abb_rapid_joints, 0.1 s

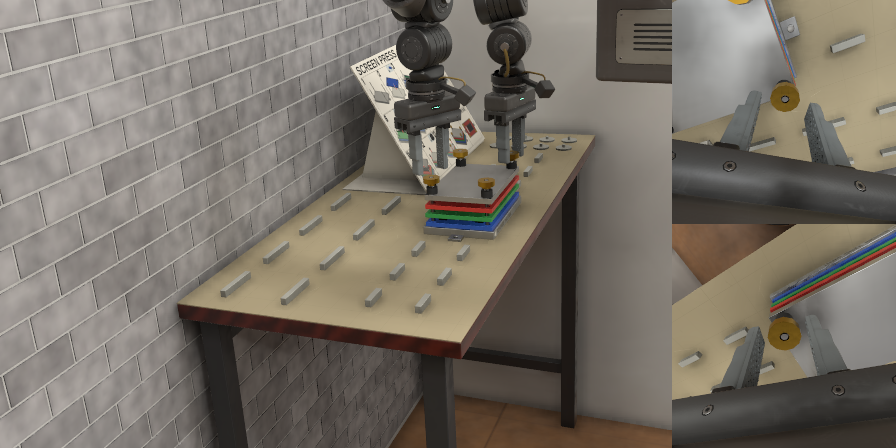R joints 94 11 -121 119 -62 -11 -160, 391 -108 103, 0 0 -100, 9 100 0, 42. L joints 96 8 -116 104 -64 -1 161, 461 76 127, 0 0 -100, 39 92 0, 44. Torso joints 807. Base. Camera -280 1343 569, 57 -75 -35, -81 -58 -9
T_ROB_R: MoveAbsJ [93.9,10.7,-120.7,119.2,-61.7,-10.7,-159.8], vmax, fine, tool0;
T_ROB_R: g_MoveTo 41.6;
T_ROB_L: MoveAbsJ [95.6,8.1,-116.4,104.1,-63.9,-0.6,161.3], vmax, fine, tool0;
T_ROB_L: g_MoveTo 43.6;
Set_torso [807.1];
Set_base [0.0,0.0,0.0];

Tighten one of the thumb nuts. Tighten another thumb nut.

T_ROB_R: MoveAbsJ [93.9,10.7,-120.7,119.2,-61.7,-10.7,-159.7], vmax, fine, tool0;
T_ROB_L: MoveAbsJ [93.9,8.1,-117.1,103.3,-63.3,-2.1,160.5], vmax, fine, tool0;
